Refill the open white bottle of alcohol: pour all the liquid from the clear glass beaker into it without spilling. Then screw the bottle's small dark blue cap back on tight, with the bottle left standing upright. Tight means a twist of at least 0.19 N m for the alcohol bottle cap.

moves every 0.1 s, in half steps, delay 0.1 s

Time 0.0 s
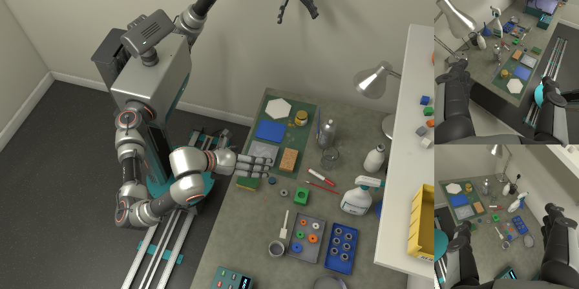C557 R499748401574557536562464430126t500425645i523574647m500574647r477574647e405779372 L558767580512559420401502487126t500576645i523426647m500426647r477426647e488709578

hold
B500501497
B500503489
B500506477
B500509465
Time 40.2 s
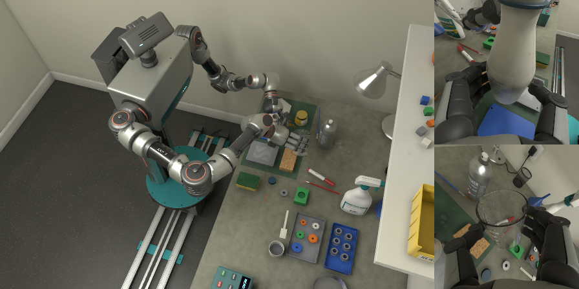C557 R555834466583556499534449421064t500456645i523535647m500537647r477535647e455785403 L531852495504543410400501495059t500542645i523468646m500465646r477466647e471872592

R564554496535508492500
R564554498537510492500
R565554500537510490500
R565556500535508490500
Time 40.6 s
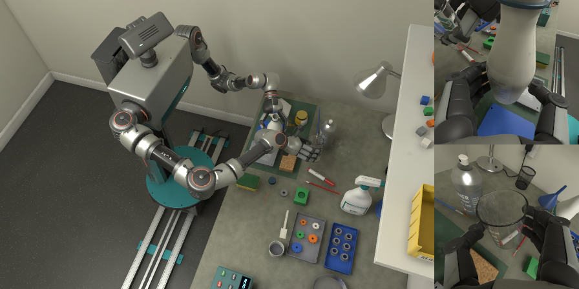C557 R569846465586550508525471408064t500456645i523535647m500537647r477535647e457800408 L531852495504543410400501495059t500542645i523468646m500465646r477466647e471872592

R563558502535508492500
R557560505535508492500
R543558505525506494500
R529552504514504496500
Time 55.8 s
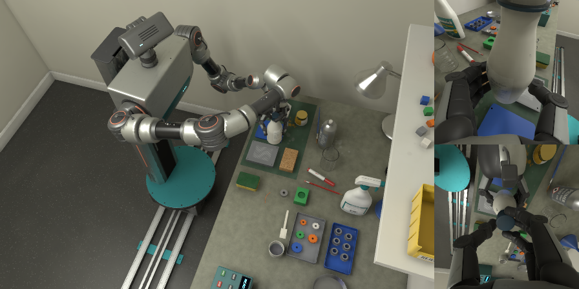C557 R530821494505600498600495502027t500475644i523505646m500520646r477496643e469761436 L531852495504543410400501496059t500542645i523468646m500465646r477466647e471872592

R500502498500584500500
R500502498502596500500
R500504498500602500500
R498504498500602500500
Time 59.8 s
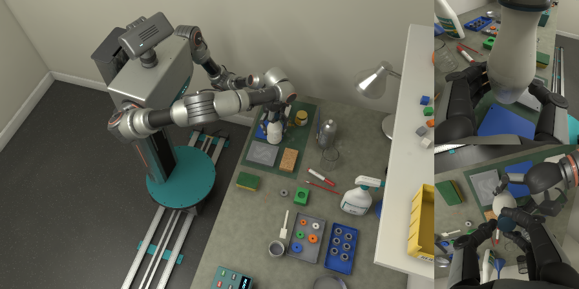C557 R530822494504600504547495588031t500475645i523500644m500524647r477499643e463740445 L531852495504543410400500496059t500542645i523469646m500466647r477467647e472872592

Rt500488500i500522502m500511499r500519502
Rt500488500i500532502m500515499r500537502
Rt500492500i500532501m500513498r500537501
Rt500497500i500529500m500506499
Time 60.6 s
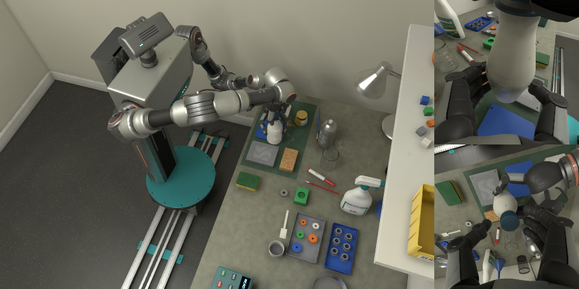C557 R530822494504600504547495588056t500464645i523536646m500537646r477537645e463740445 L531852495504543410400500496059t500542645i523468646m500465647r477467647e471872592

hold
Ri500499500
R500490500
R498478500
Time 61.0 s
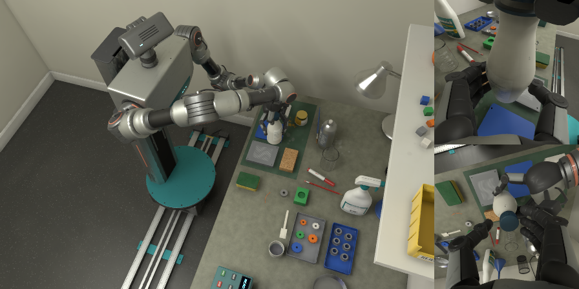C557 R530822494504600504547495588048t500466645i523532647m500532647r477532647e463740445 L531852495504543410400500496059t500542645i523468646m500465647r477467647e472872592

R495456497498500498500
R493440491497496496500
R480438475498490490500
R465450457497482482500 L500498500
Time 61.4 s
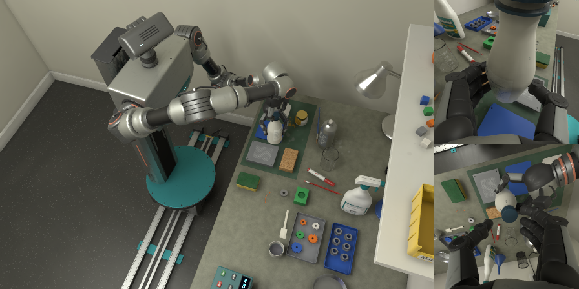C557 R529813493505600503546495589048t500466645i523532647m500532647r477532647e460736444 L531852495504543410400500496059t500542645i523468646m500465647r477467647e472872592

R457468444495478479500 L503492504500498500500
R455484442495478479500 L506484513500496500500
R455492444495478479500 L516470526500494500500
R455492444495476479500 L526458536500490500500
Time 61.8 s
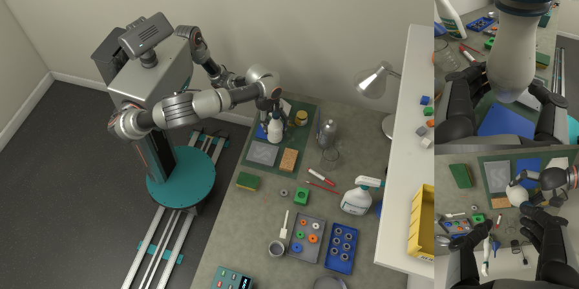C557 R521806482520598501531492595048t500466645i523532647m500532647r477532647e447725431 L532850496506543410400500494059t500542645i523468646m500465647r477467647e472872593

R455492442495476479500 L531448544500488500500
R457494444495478479500 L534440549500486500500
R462496453495482483500 L534438551500484500500
R470496464496486486500 L537440553500484500500
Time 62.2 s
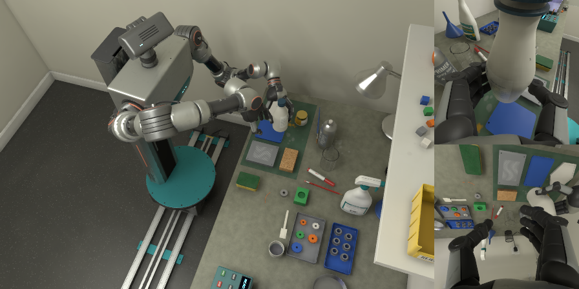C557 R511804470537593503512492599048t500466645i523532647m500532647r477532647e431720417 L539839506514543411401500485059t500542645i523468646m500465647r477467647e478869596

R482496475496490490500 L539438553500486500500
R490498485499494496500 L537438553500486500500e536476511
R495500495500498498500 L537440553500486500500
L536442551500486500500
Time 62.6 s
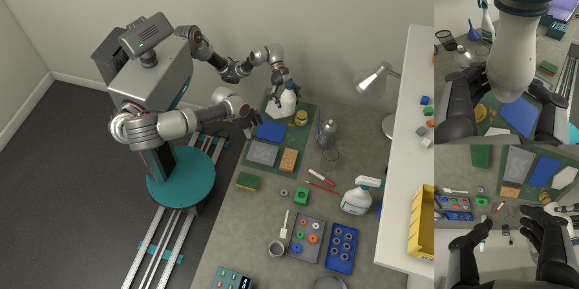C557 R507803464544590504503494600048t500466645i523532647m500532647r477532647e423720410 L547826517524543413403500474059t500542645i523468646m500465647r477467647e485864600

R500500500 L529450544500488500500
L523460533500490500500
L516472522500492500500
L508484513
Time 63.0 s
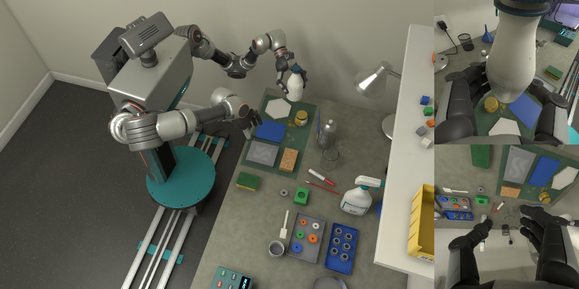C557 R507803464544590504503494600048t500466645i523532647m500532647r477532647e423720410 L554815527531543416406500465059t500542645i523468646m500465647r477467647e493859603

L503492506
hold
L500498500
hold
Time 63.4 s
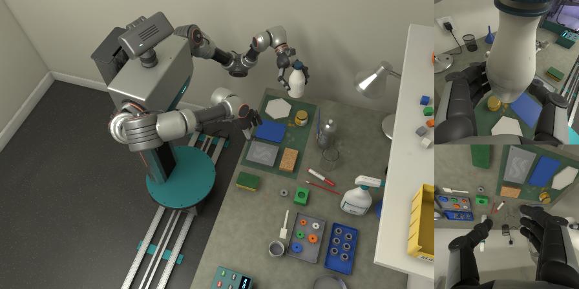C557 R507803464544590504503494600048t500466645i523532647m500532647r477532647e423720410 L555813529533543416407500463059t500542645i523468646m500465647r477467647e494858604

B500500499
B500502494
B499505483
B499509471
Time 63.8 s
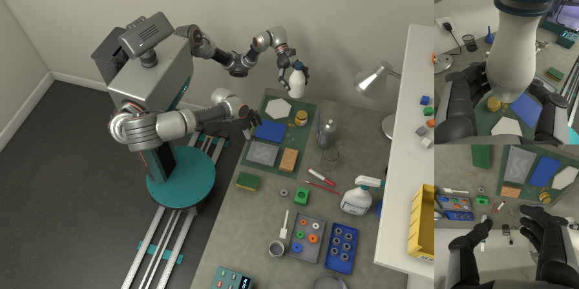C557 R506803463544590504504494600048t500466645i523532647m500532647r477532647e423720410 L556813528532543416407500464059t500542645i523468646m500465647r477467647e495858603

B499512459
B498515449
B497517441
B495519434
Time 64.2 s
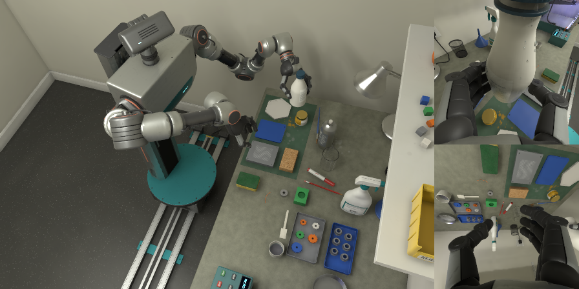C557 R499803455545590499515494599048t500466645i523532647m500532647r477532647e410720412 L556813514522543413403500476059t500542645i523468646m500465647r477467647e504858596

B494521429
B493522426
B492522425
B491521425
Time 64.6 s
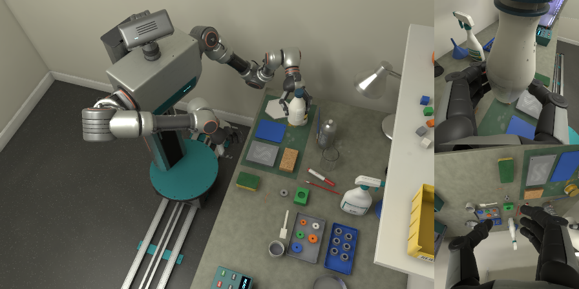C557 R483803444543589489536494593048t500466645i523532647m500532647r477532647e386720421 L551813489503543410400500497059t500542645i523468646m500465647r477467647e518858580

B490519428
B489517433
B490514440
B491512449
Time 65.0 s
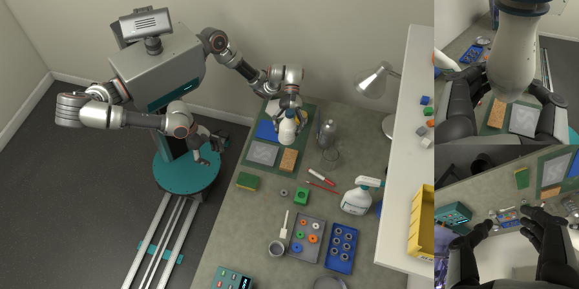C557 R462803438540589480556494583048t500466645i523532647m500532647r477532647e363720437 L538813466483543412402500519059t500542645i523468646m500465647r477467647e526858563

B492509458
B494507469
B496504481
B498501492
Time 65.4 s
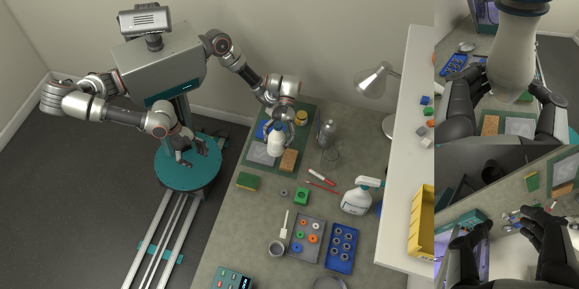C557 R448803436537589475566494575048t500466645i523532647m500532647r477532647e350720448 L527813454471543415405500532059t500542645i523468646m500465647r477467647e529858551

hold
hold
hold
hold
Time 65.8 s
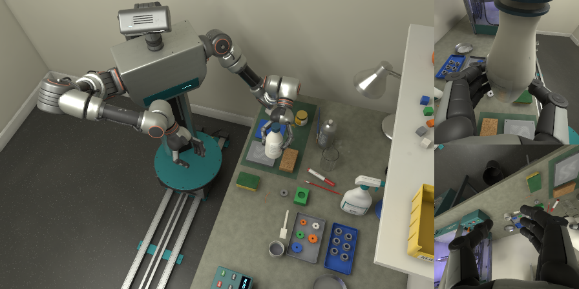C557 R447803436536590474567494574048t500466645i523532647m500532647r477532647e348720450 L526813453470543415406500533059t500542645i523468646m500465647r477467647e528858550

hold
L505498507
L513498516500498500500
L523498531500496500500
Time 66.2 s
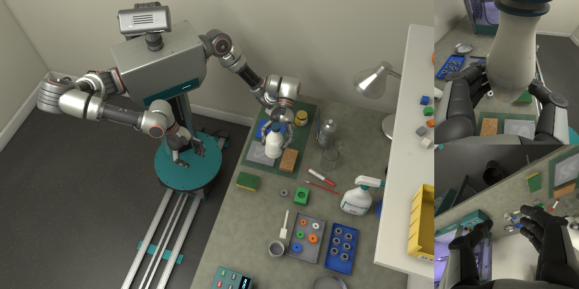C557 R446803436536590474567494574048t500466645i523532647m500532647r477532647e348720450 L526813454470543415406500533059t500542645i523468646m500465647r477467647e529858551

L533498545500494500500
L546498562502492500500
L558498572502490500500
L563500577502490500500t500475495m500514497r500513498e504502554
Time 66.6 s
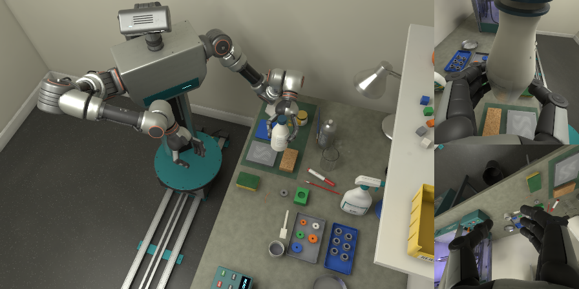C557 R447803436536590474567494574048t500466645i523532647m500532647r477532647e348720450 L534813463474544414404500529059t500542645i523468646m500465647r477467647e530858559

L565502577502490500500e498504551
L565504577502490500500e500502551
L564504575502490500500e499500547
L566506575502490500500e499500543
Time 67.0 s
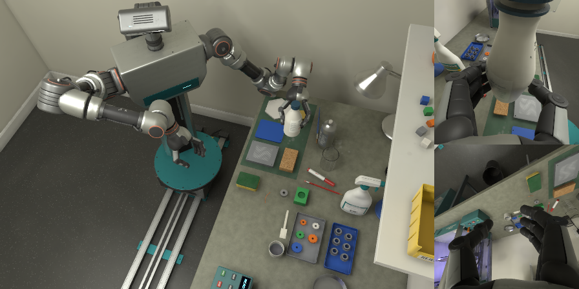C557 R447803436536590474567494574048t500466645i523532647m500532647r477532647e348720450 L548813480481544412402500521059t500542645i523468646m500465647r477467647e531858571

L568510574502490500500
L568512572502490500500
L570514570500490500500
L569520568502490500500e497494547
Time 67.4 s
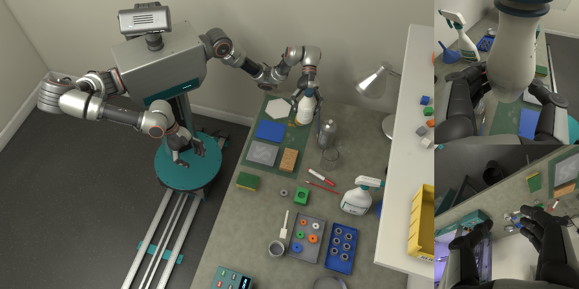C557 R447803436536590474567494574048t500466645i523532647m500532647r477532647e348720450 L564815496488545412401500514059t500542645i523468646m500465647r477467647e530858580

L571524564502490500500e501486559
L574528559502490500500
L573536555502490500500
L574546545502488500500
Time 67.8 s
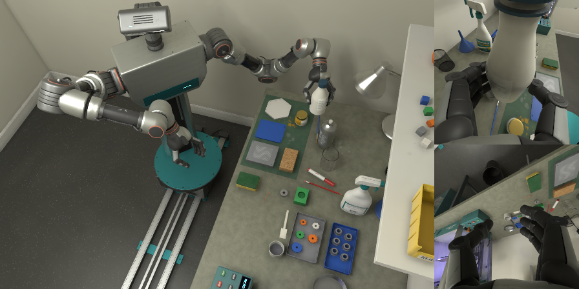C557 R447803436536589474567494574048t500466645i523532647m500532647r477532647e348720450 L580821511494546411400500507059t500542645i523468646m500465647r477467647e530856590

L574552533502488500500
L572562519502490498500
L568570506502490498500
L563574490502488500500
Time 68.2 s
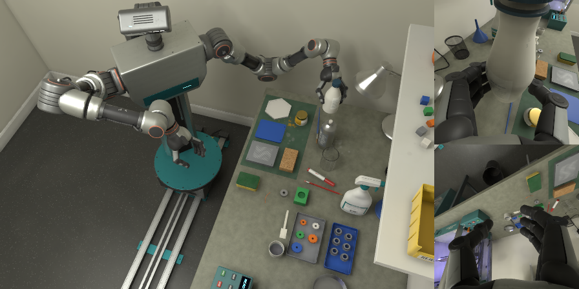C557 R447803436536590474567494574048t500466645i523532647m500532647r477532647e348720450 L596833518501546411400500499059t500542645i523468646m500465647r477467647e530856592

L559574477502488500500
L553574461502488500500
L547572450502488500500
L543566439502490498500
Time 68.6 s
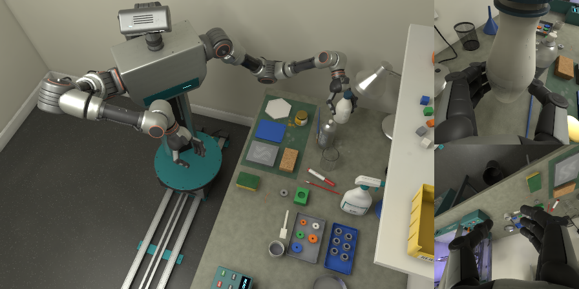C557 R447803436536590474568494574048t500466645i523532647m500532647r477532647e348720450 L610849514507547412400500492059t500542645i523468646m500465647r477467647e530857587

L542558431502490498500
L541548423502488500500
L539536415502488500500
L540520409500490498500
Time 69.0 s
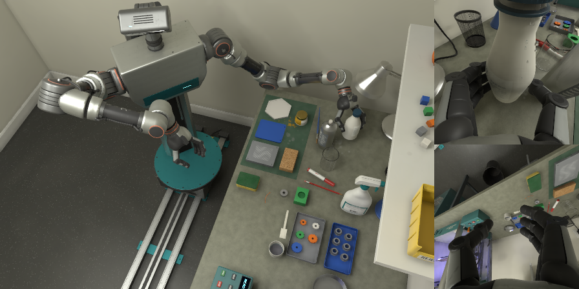C557 R447803436536590474568494574048t500466645i523532647m500532647r477532647e348720450 L620863500514548413401500484059t500542645i523468646m500465647r477467647e533856577

L540508407500490498500
L542498406502490500500
L542492408502490500500
L534494422502492498500
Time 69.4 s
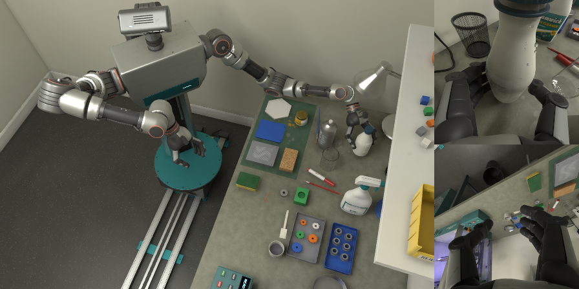C557 R447803436536590474568494573048t500466645i523532647m500532647r477532647e348720450 L629866480520548415403500478059t500542645i523468646m500465647r477467647e539851562

L525498439
L516502461
L507506479
L500508490
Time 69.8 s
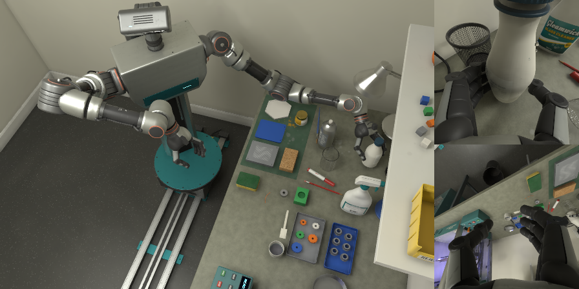C557 R447803436536590474568494573048t500466645i523532647m500532647r477532647e348720450 L635867467523549416403501474059t500542645i523468646m500465647r477467647e543843550

L499508496
L500508498
L500508498500498500500
L500506500
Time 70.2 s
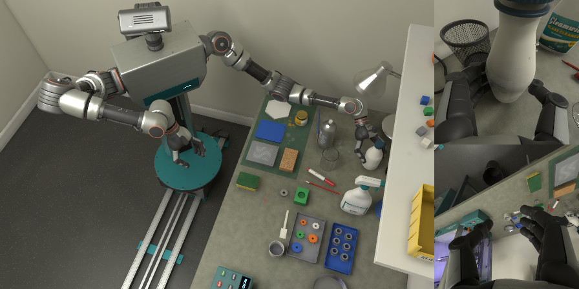C557 R447803436536590474567494574048t500466645i523532647m500532647r477532647e348720450 L636869466523549416403501474059t500542645i523468646m500465647r477467647e543843548

L498504500
hold
L500498500
hold
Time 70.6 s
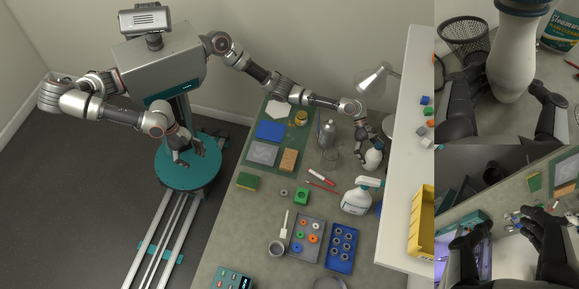C557 R447803436536590474567494574048t500466645i523532647m500532647r477532647e348720450 L636871466524549416404501473059t500542645i523468646m500465647r477467647e543843548

hold
L500500500t500481497i500510499m500511498r500510499
Lt500494500i500503500m500504500r500503500
Lt500501500i500499500m500499500r500499500
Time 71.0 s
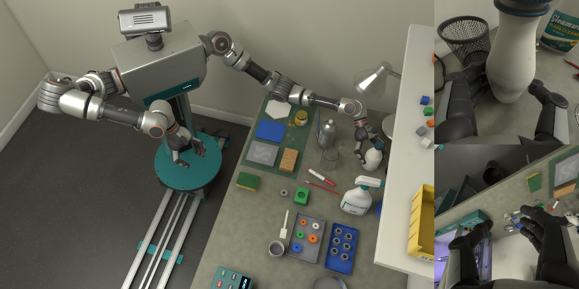C557 R447803436536590474567494574048t500466645i523532647m500532647r477532647e348720450 L636871466524549416404501473059t500542645i523468646m500465647r477467647e543843548

Lt500501500m500499500r500499500
Lt500501500i500498500m500498500r500498500
Lt500502500i500498500m500498500r500498500
Lt500505500i500493500m500493500r500493500
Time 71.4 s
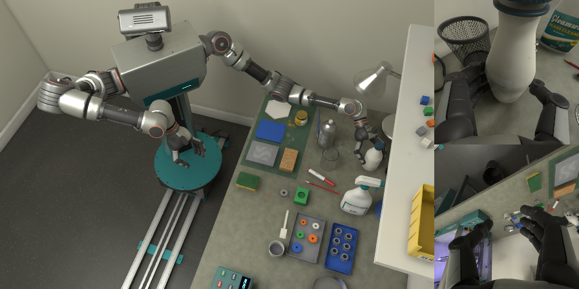C557 R447803436536590474567494574048t500466645i523532647m500532647r477532647e348720450 L636871466524549416404501473064t500544645i523466647m500463647r477464647e543843548

Lt500511500i500485500m500488500r500487500
Lt500509500i500487500m500490500
Lt500504500
Lt500499499r500497499
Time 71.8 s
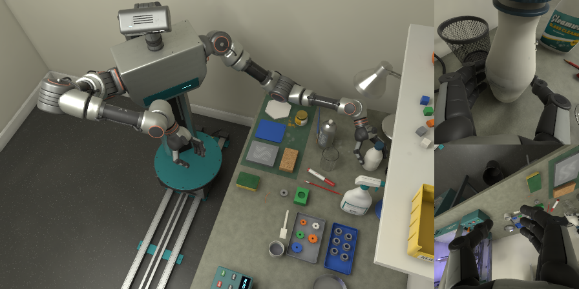C557 R447803436536590474567494574048t500466645i523532647m500532647r477532647e348720450 L636871466524549416404501473081t500552645i523454647m500453647r477454647e543843548

Lt500498500
L498500502
L497498507
L496496513
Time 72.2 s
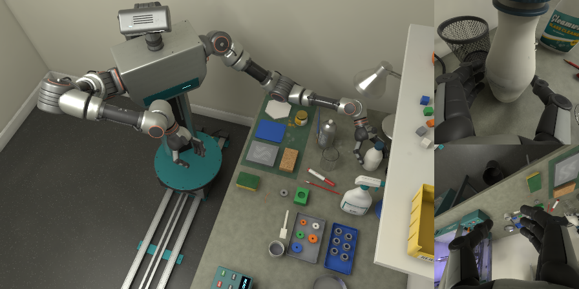C557 R446803436536590474567494574048t500466645i523532647m500532647r477532647e348720450 L636871466524549416404501473082t500551645i523451647m500451647r477451647e543843548

L494494527
L490492540
L485490549
L484488555
